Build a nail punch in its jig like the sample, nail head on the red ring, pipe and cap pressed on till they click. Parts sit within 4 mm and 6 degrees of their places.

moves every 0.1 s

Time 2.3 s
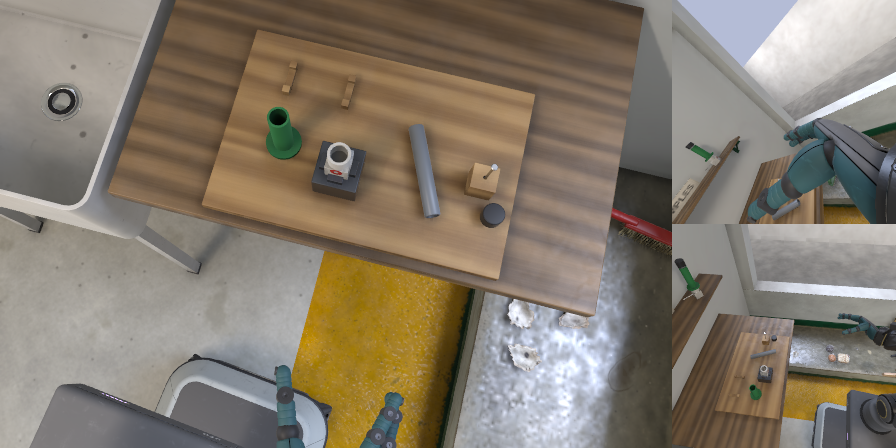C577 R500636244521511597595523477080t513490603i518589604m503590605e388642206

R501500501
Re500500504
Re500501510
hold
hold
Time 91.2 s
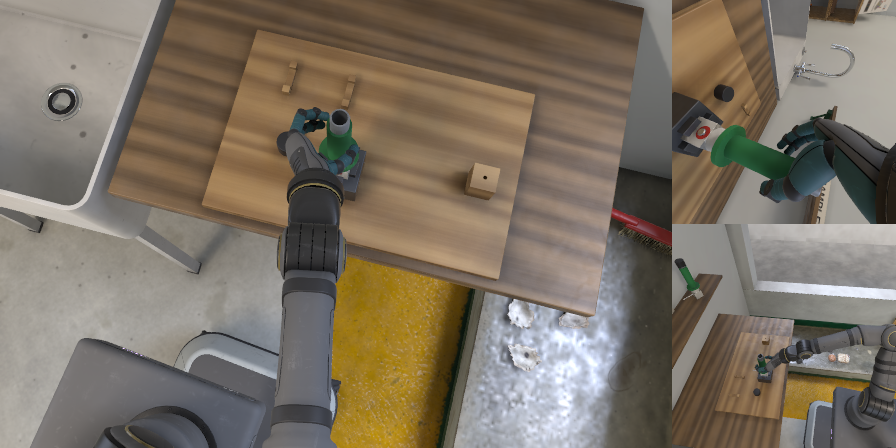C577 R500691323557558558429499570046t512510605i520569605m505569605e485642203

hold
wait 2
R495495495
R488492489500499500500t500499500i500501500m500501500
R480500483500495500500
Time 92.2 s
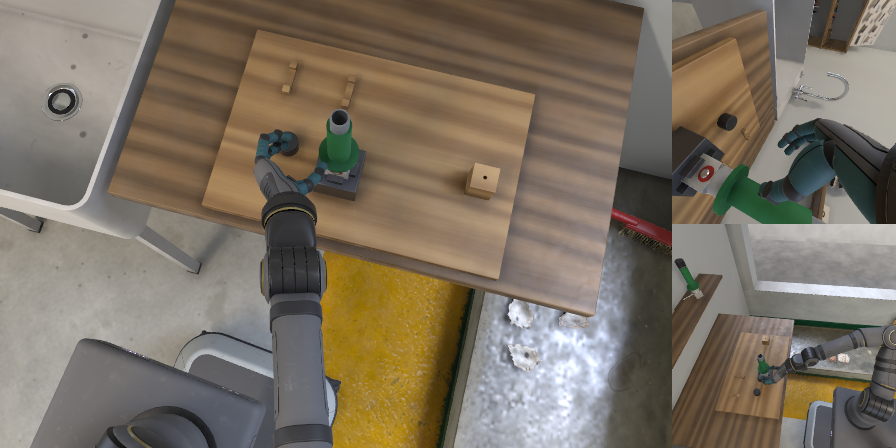C577 R487700320546557568418499557049t512509605i520570605m505570605e488648198

R466547516500479500500
R473542512500480499500
R480537507500482500500
R490530506500487499500
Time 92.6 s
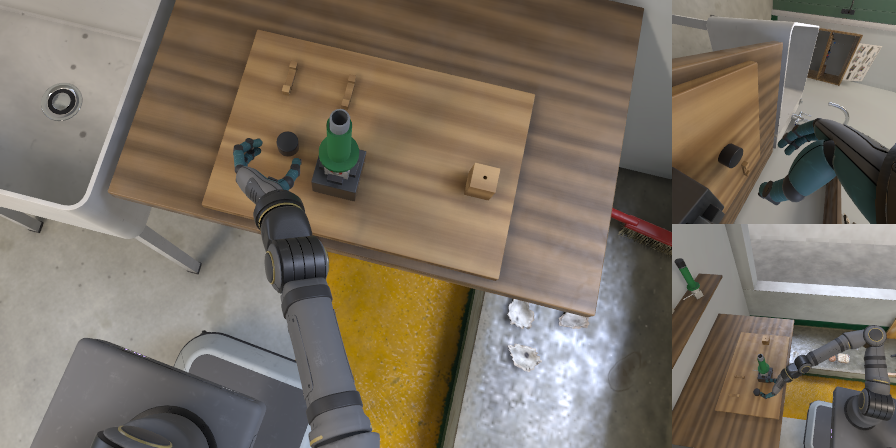C577 R478714324530556577407500536049t512509605i520570605m505570605e500665204

R496523508500492500500
R500515507
hold
hold
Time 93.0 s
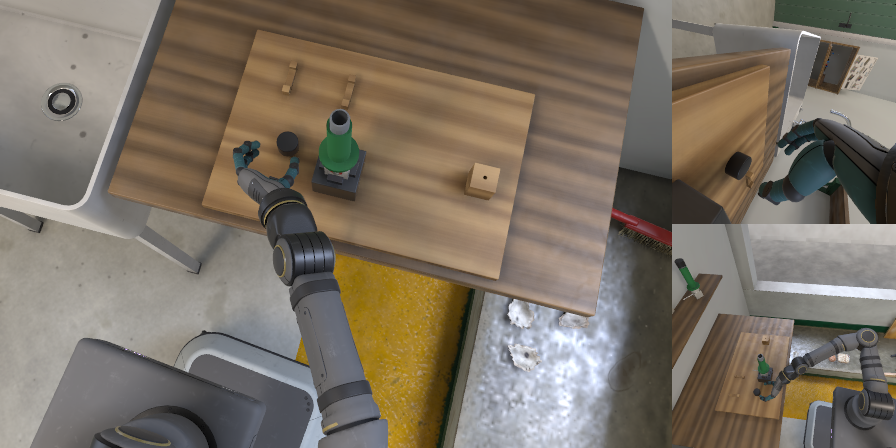C577 R477719326526556578405500532049t512509605i520570605m505570605e504675207

hold
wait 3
R502506506
R504514512
R506522518
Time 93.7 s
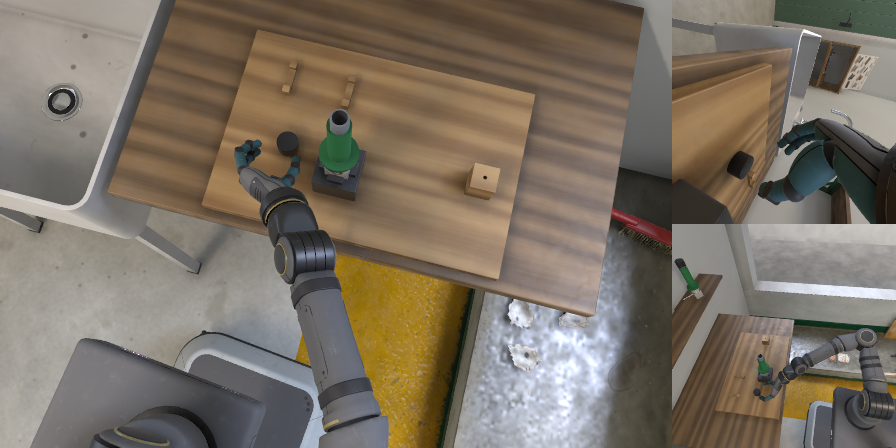C577 R477721327526556578405500532049t512509605i520570605m505570605e504676209

R507525520t500503500i500497500m500497500
R506523518t500505500i500495500m500495500
R505520515
R504516512t500505500i500495500m500495500
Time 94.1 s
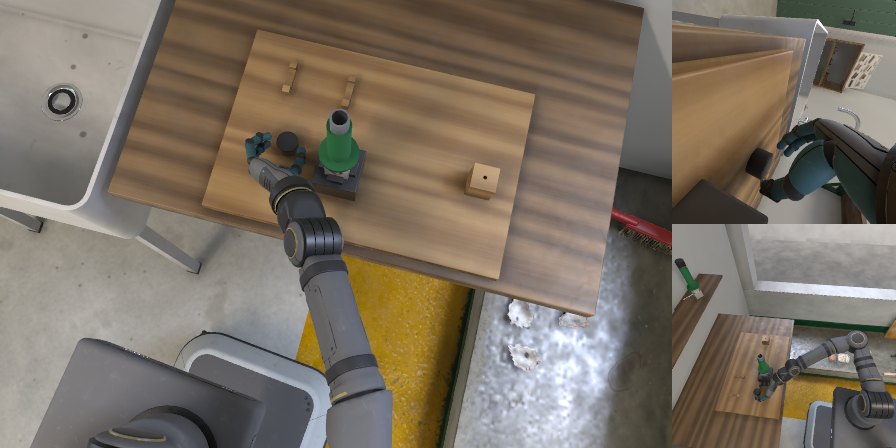C577 R480729333526556578405500532041t512512605i520566605m505566605e505682215

R503513510t500504500i500495500m500495500
R502508507t500504500i500495500m500495500
Rt500504500i500495500m500495500
Rt500504500i500495500m500495500
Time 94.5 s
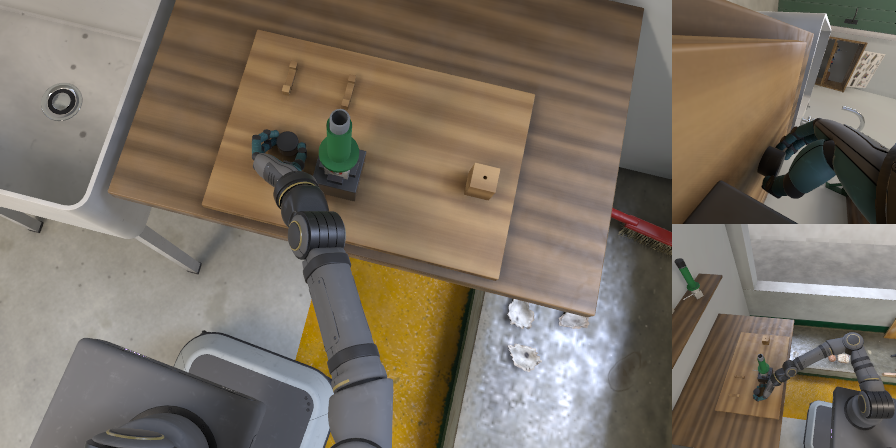C577 R480733336526556578405500532032t512516605i520561605m505561605e506684218

Rt500499500i500499500m500495500
Rt501504499i500498499m500499499
Rt501510498i499497499m500498499
Rt501516497i499494499m500496498
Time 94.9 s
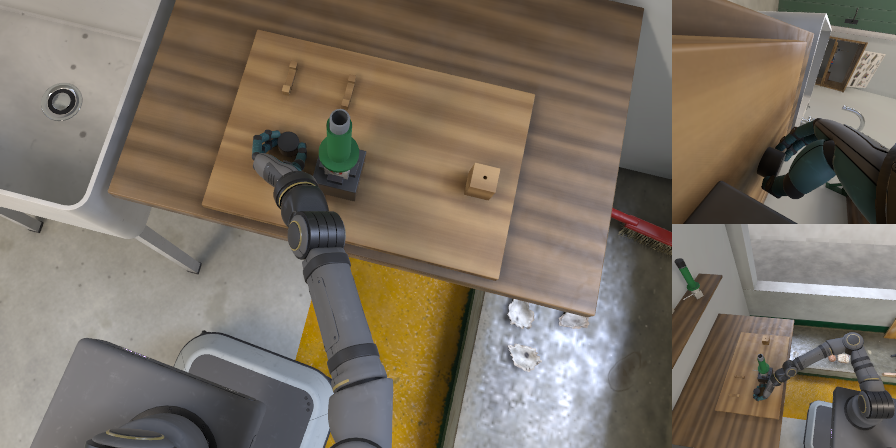C577 R480733336526556578405500532030t513516604i520560605m505559605e506684218

Ri499494499m500495498
Ri499492498m500493498
R500501500
hold
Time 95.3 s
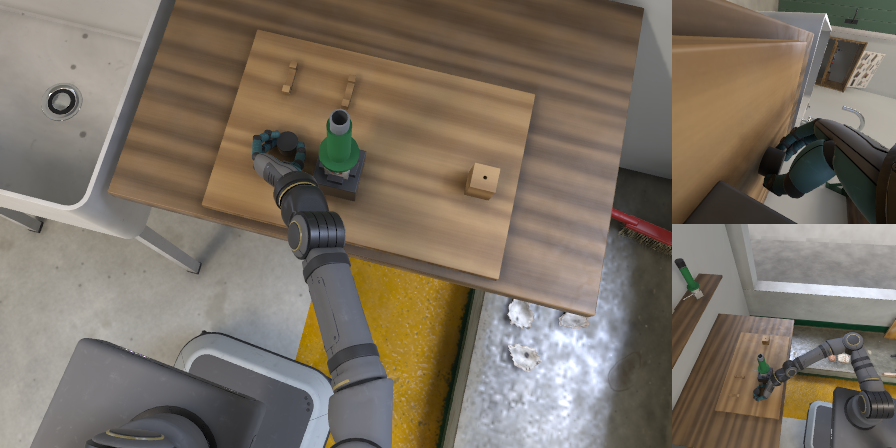C577 R480733336526556578405500532028t512518604i520559605m505559605e506684218

R501499500i499493499
R501492500
R501483500
R500470498500501500500
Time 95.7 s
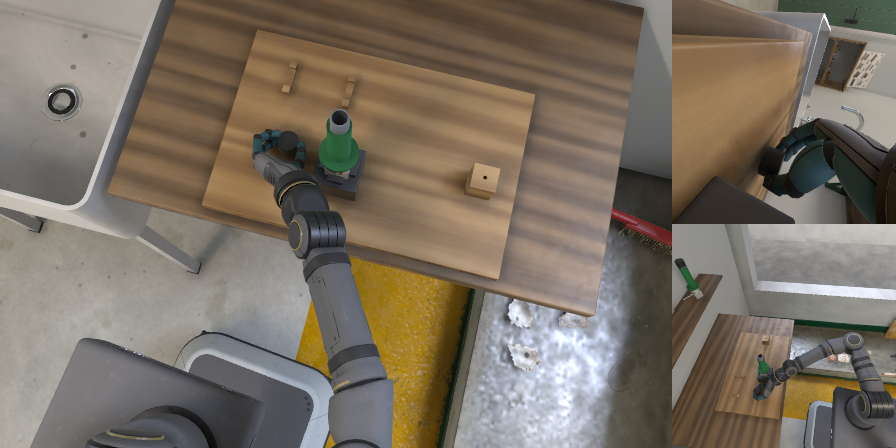C577 R481731336526556578405500532028t512518604i520559605m505559605e506683217

R500460496500502500500
R500450492500504500500
R501443490500505500500
R502439488500506500500
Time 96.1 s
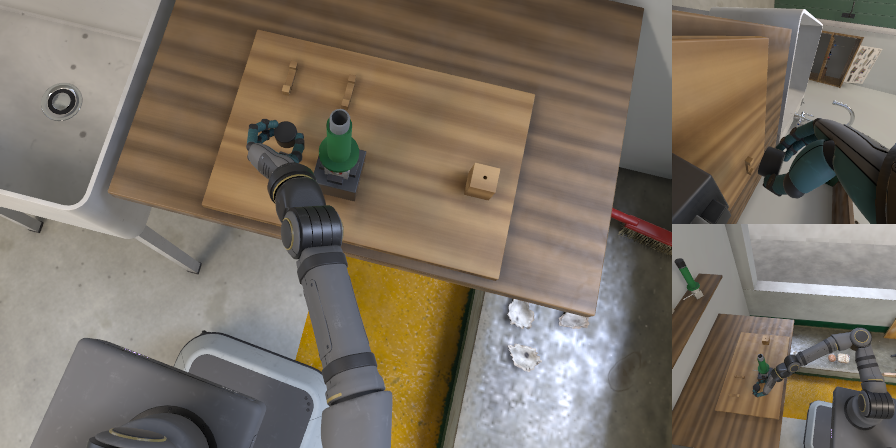C577 R481715334530556577407500536028t512518604i520559605m505559605e504672214

R503438487500507500500
R505438487500508500500
R507439487500510500500
R509439487500511500500
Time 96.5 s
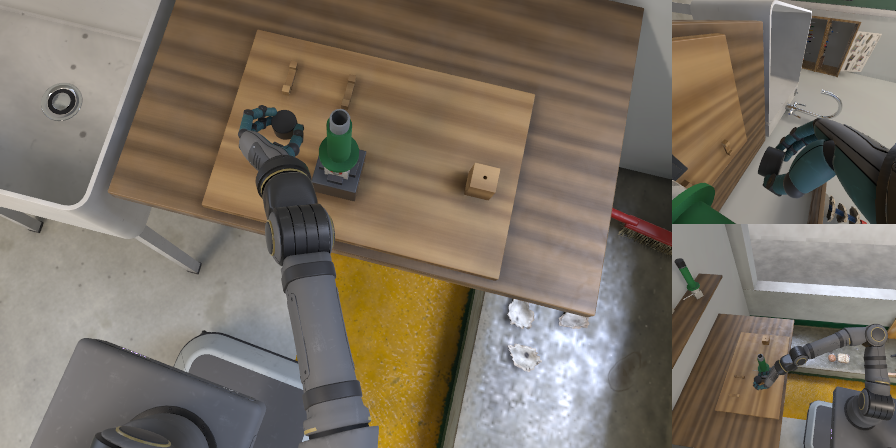C577 R483694329537556574410500544028t512518604i520559605m505559605e497658207

R511440486500512500500
R514441487501514500500
R519446488501515500500
R528465493500515500500
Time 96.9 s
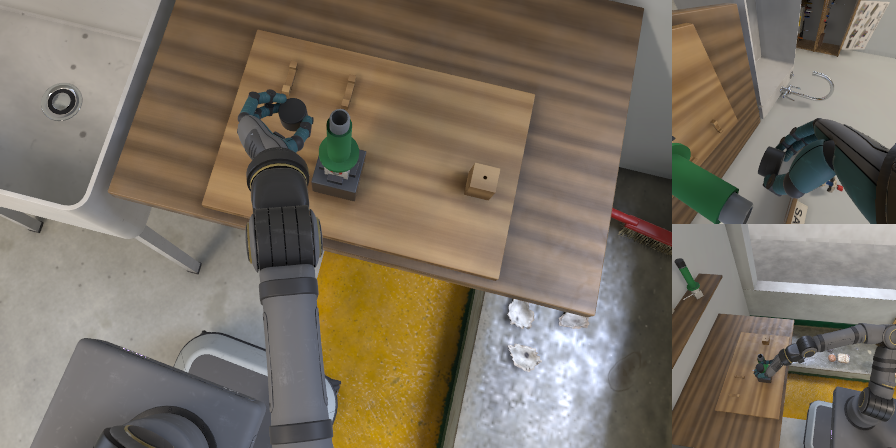C577 R487674324548556568418500558028t512518604i520559605m505559605e488647200

R537486499500515500500
R537502503500512500500
R529507504500509500500
R516505503
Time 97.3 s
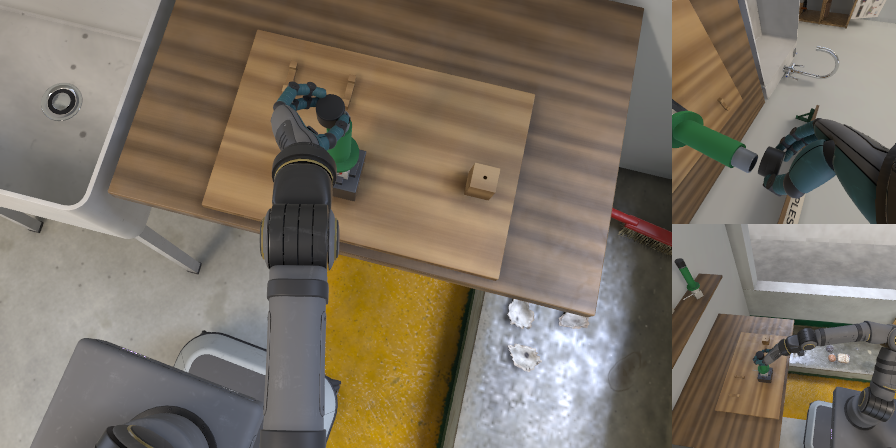C577 R499671323557556560428500569028t512518604i520559605m505559605e484643201

hold
hold
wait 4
R501501500502500502500
R501502500504500503500
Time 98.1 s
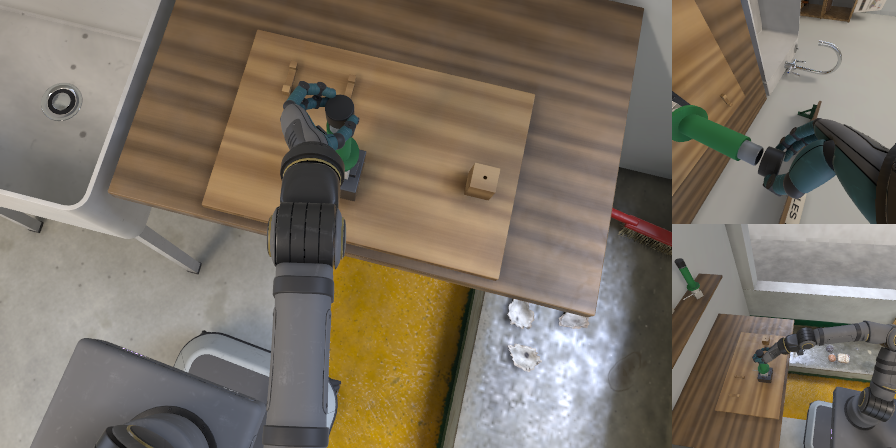C577 R501671323558556559429500570028t512518604i520559605m505559605e484643201

R501505500504500504500
R500508500503500503500
R500510501
R500511500t501510498i499494499m500496499
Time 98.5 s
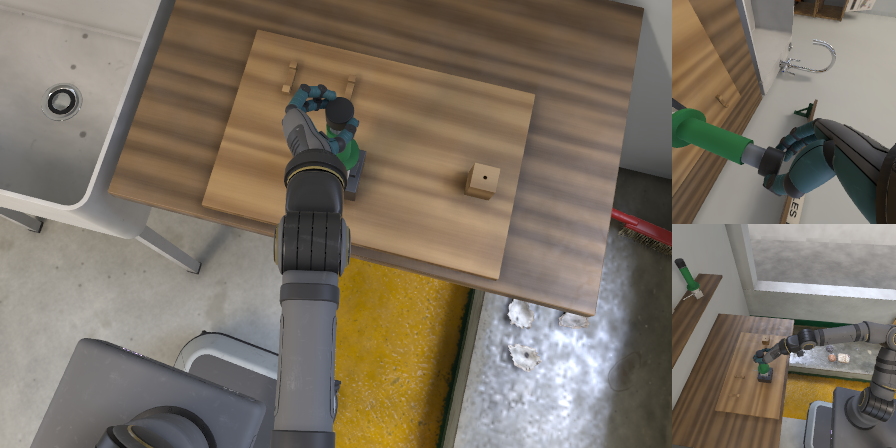C577 R501674323556556561429494570028t512518604i520559605m505559605e486645200

R500511501t500503500i500498500m500499500
R500510500t500499500i500501500m500501500
R501507501t500499500i500501500m500501500
R501504500t500498500i500502500m500502500
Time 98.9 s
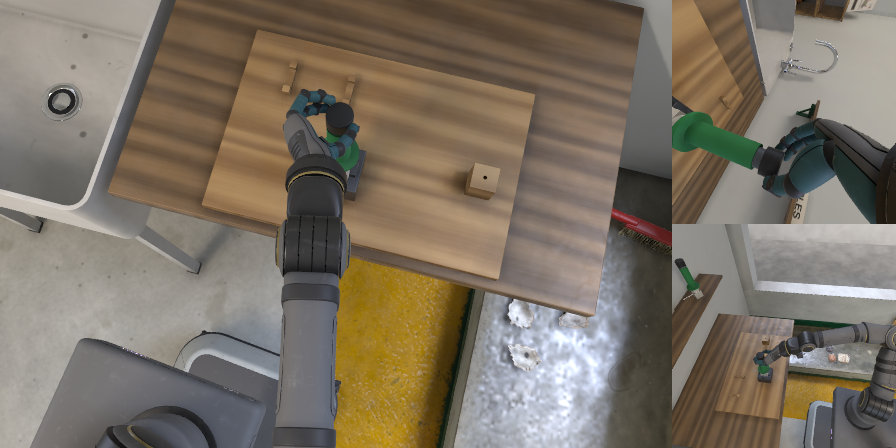C577 R501677323556556561429494570031t512516605i520561606m505560605e486645200

Rt500498500i500503500m500503500
Rt500494500i500506500m500506500
Rt500492500i500509500m500509500
Rt501494500
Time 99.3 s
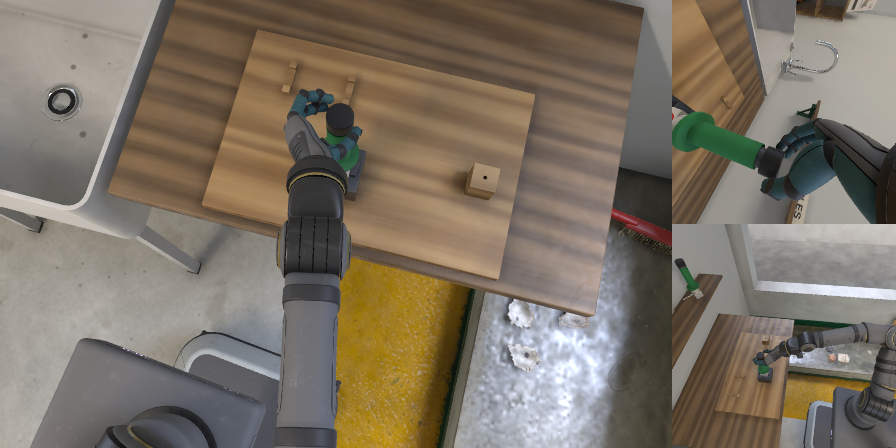C577 R501678323556556561429494570041t512512605i520566606m505566605e486645200

hold
R500500501
hold
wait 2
R500490500499500501500
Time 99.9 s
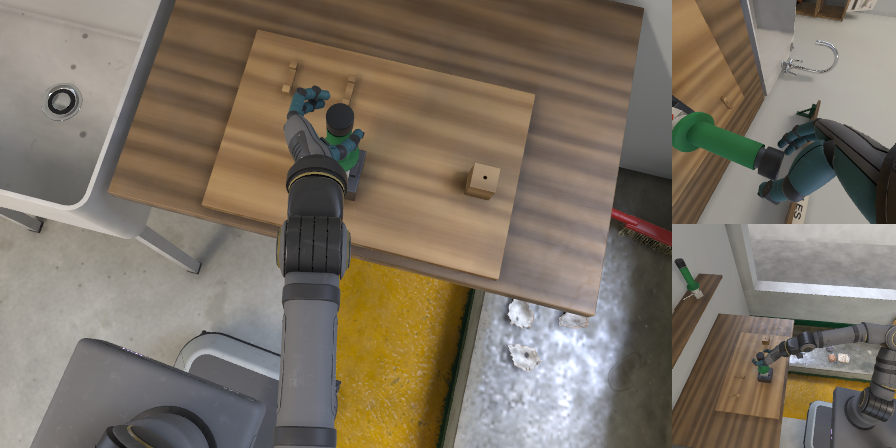C577 R501678323556556561429494570049t513509605i520571606m505570605e486645200

R499481501498500501500t500504500i500499500m501497500
R498479501496500503500t500506500i500496500m501495500
R497485502493500505500
R498491502491500507500t500505500i500496500m500495500
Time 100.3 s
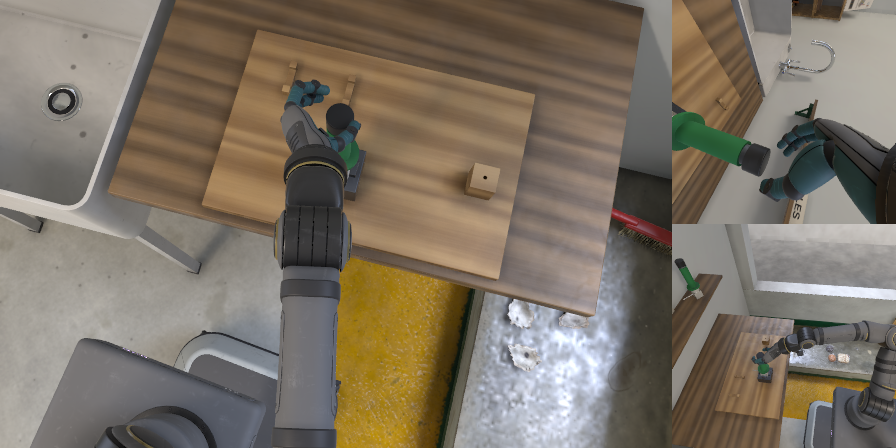C577 R500672323554560559429495570041t513513605i520568606m506566605e486645201

R498494502491499508500t500504500i500495500m500495500
R499496502491499508500t500504500i500494500m500495500
R500497502491499508500t500504500i500494500m500495500
R501497503490499508500t500504500i500493500m500495500
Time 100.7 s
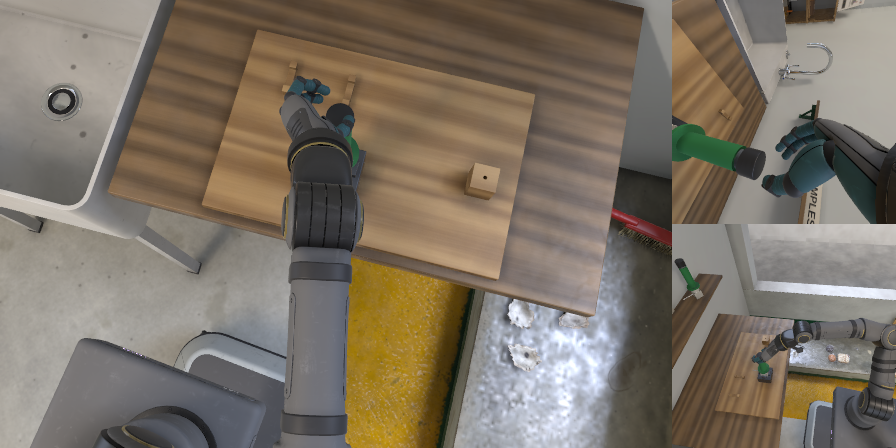C577 R499671324547571552429496570031t513517605i520562606m506561605e488645205

R502497503490499508500t500504500i500493500m500495500
R503497502490499507500t500504500i500493500m500495500
R503498502491499507500t500505500i500493500m500495500
R503498502491500507500t500505500i500493500m500494500
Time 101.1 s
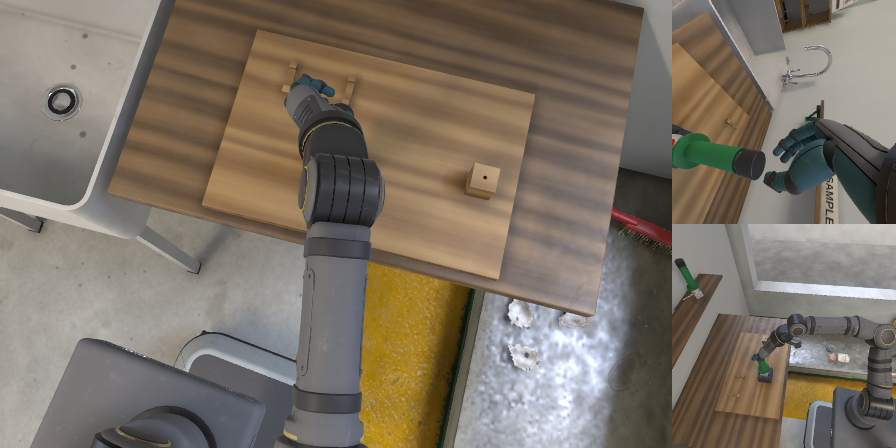C577 R500670324540580544428497570020t513522605i520554606m506555605e489646211

R502498503491500508500t499505500i500493500m500494500
R502498503490500508500t499505500i500493500m500494500
R502498503491499508500t500505500i500493500m500494500
R503499502491499507500t500506500i499494499m500494500
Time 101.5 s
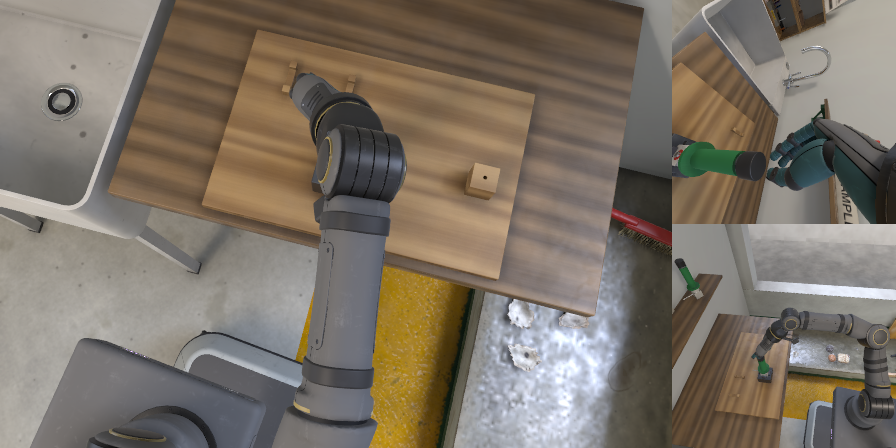C577 R500670325531588535428498570007t513527605i521546606m506548606e490646218

R503499502491499507500t500506500m500494500
R503500501490499507500t500506499
R502500501490499508500t500506500i500499500
R502501501491499508500t500503499i500498500m499498499
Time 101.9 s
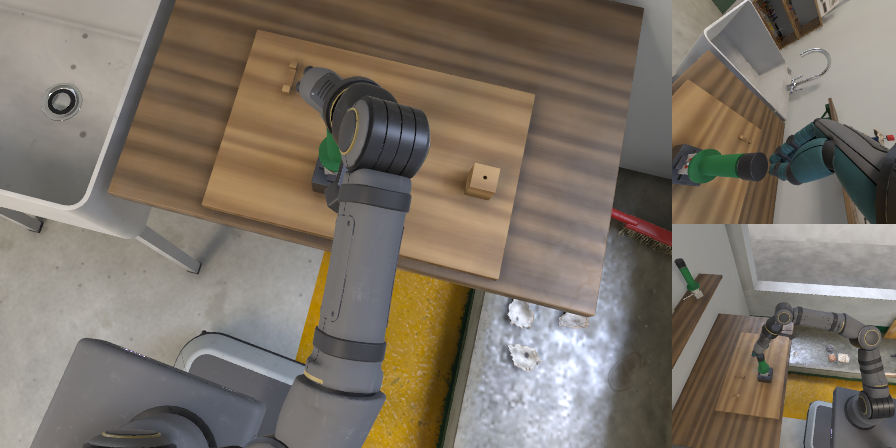C577 R501670325523594525427499569000t513533605i520542605m506542606e490647225

R502501501491499508500t501507498i499496499m499496498
R502502501491499508500t501510496i499495498m499495497
R502502501491499508500t500505498i499498499m500498498
R502504501492500507500t500504499m500499499
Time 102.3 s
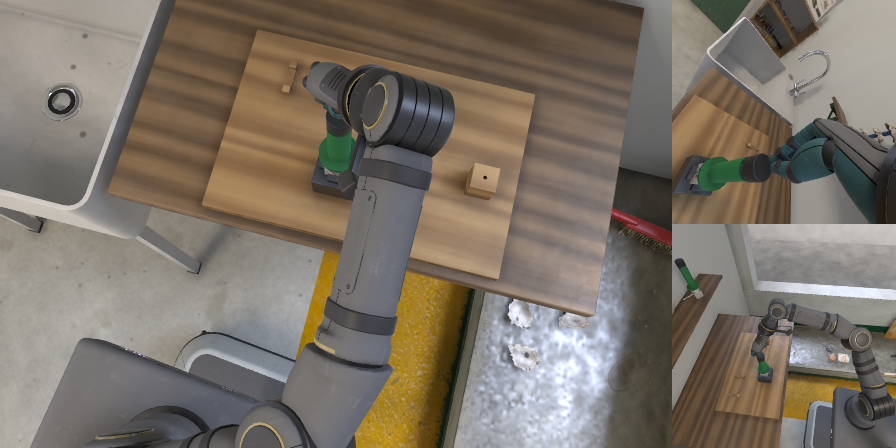C577 R501671325513598515426499568000t513535604i520541605m505541605e491649232

R502507501493500505500
R501510501i500498499
R501512500
R501512500
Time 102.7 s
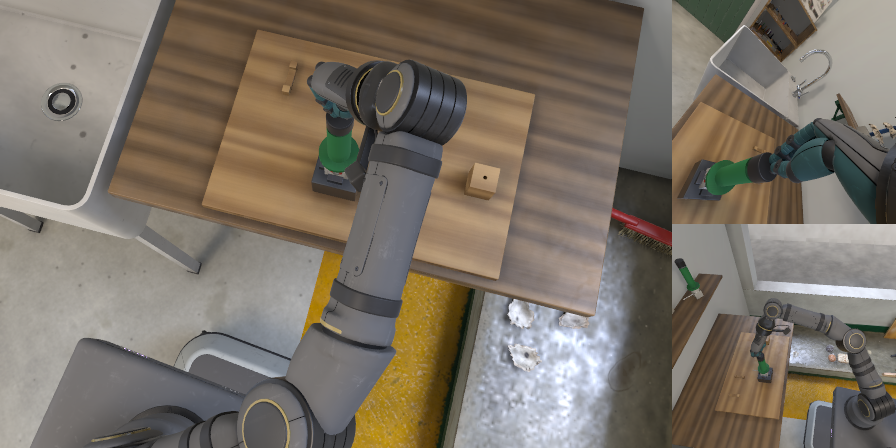C577 R501674325509599509426500568000t513535604i520542605m505542605e491651236

R500511499
R501513501t501508497i499496499m500496498
R501515501499500500500t502513495i498494498m499494497
R502515502
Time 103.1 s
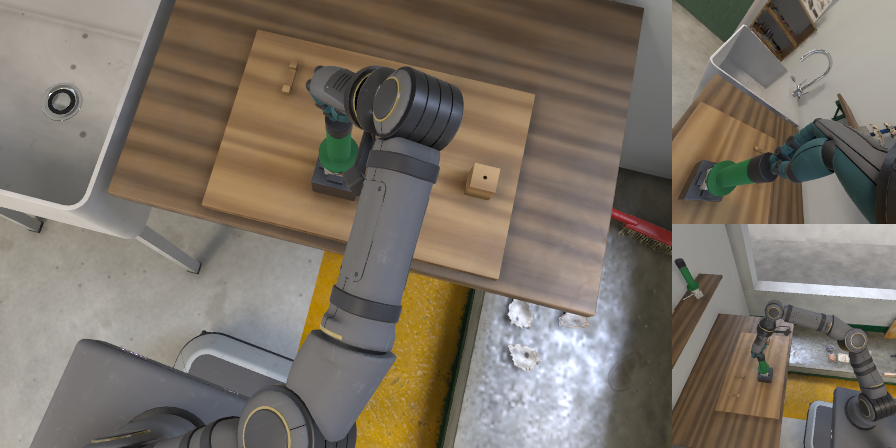C577 R501675324509599510427499568000t512535604i520540605m505541605e491651235

Rt502513495
hold
R503515502
hold
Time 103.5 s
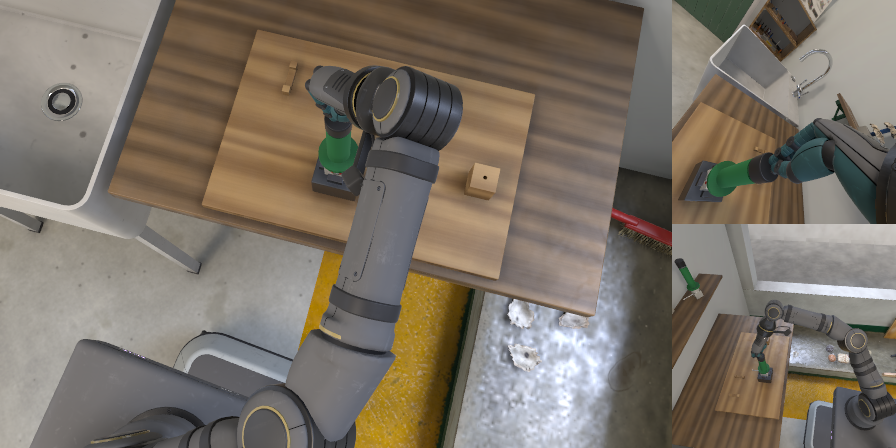C577 R500675324508599510427500568000t512535604i520540605m504540604e491651235

R503513502
R503505502
R502496500500499500500i498496498
R498490492504499497500t502502499i501505501m501503500e501494483
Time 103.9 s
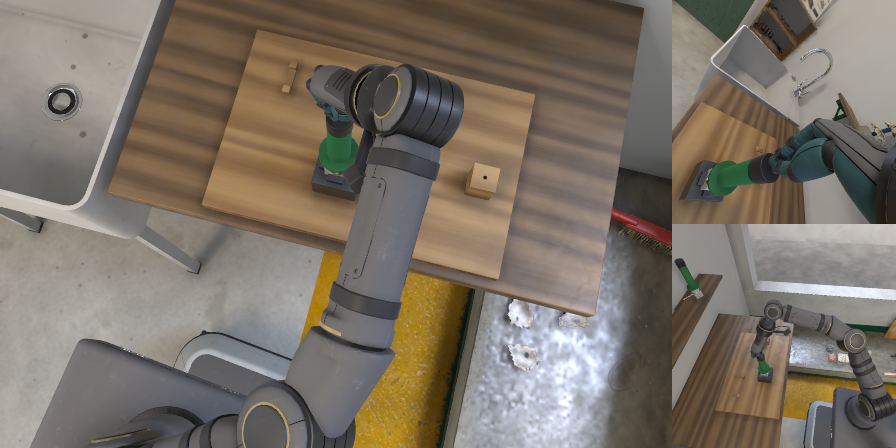C577 R501675324508599509427500568000t512536604i519539605m504540604e491651236

R492485483508500493500t501484501i502520502m501519502e501487463
R487487475512500489500t501471501i502529501m501528501
R485493473514500487500t500471501i501526500m501523501
R486497475516500486500i499517499m500517499
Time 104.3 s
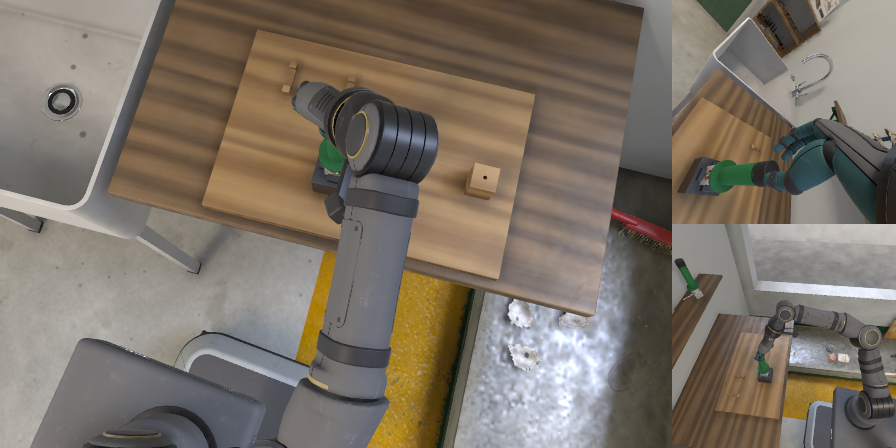C577 R498670318519596520427500568036t513515605i522565607m505564606e491647221

R487497478516500486500
R488495481516500486500
R489495482515499486500m500502500
R489496481516499486500
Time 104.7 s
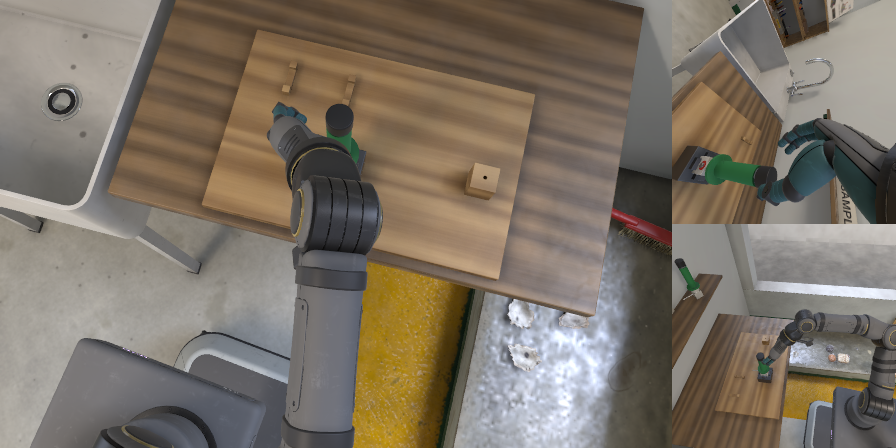C577 R494669311535586538427500568053t513506605i520572606m505572605e487644203

R488497480516499486500
R487498480515500487500
R488499481513500488500
R490501485510500491500
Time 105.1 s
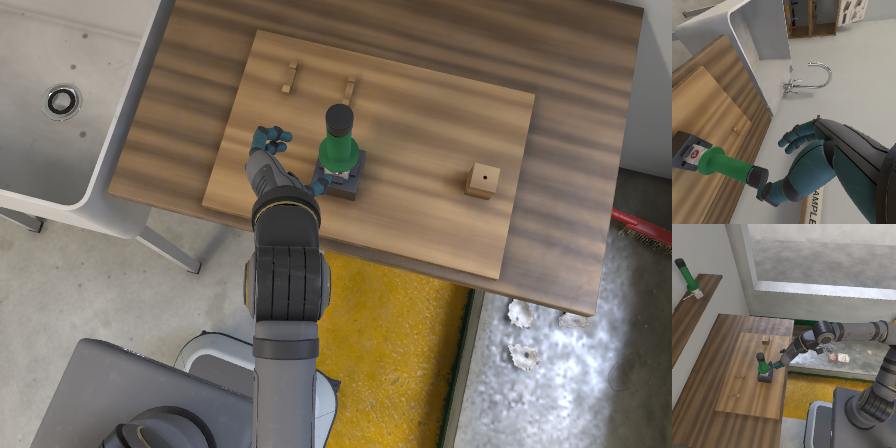C577 R490667305548571552427500568053t513506605i520572606m505572605e482647188

R493501489507500493500
hold
hold
hold
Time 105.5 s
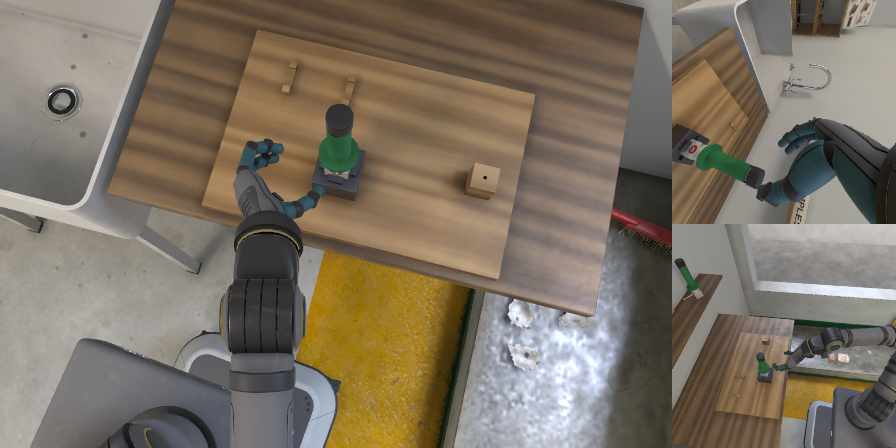C577 R488667302552564556427500568053t513506605i520572606m505572605e479648183

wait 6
R501501501
hold
hold
hold
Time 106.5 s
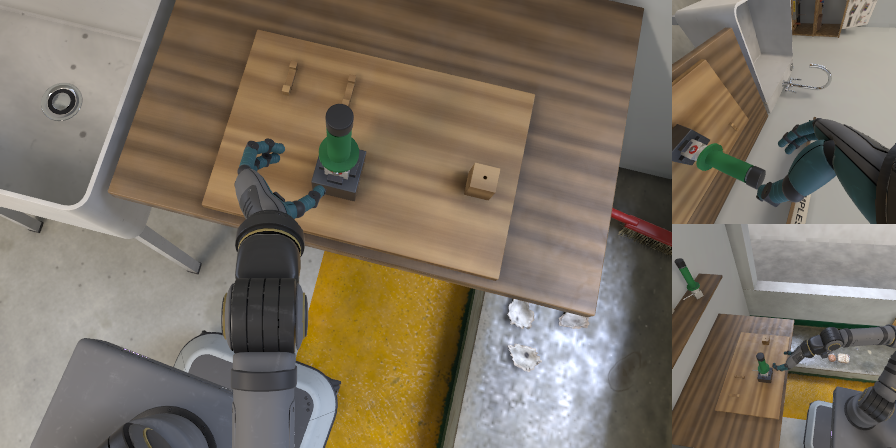C577 R489667302552564556427500568053t513506605i520572606m505572605e479649183

hold
hold
hold
hold
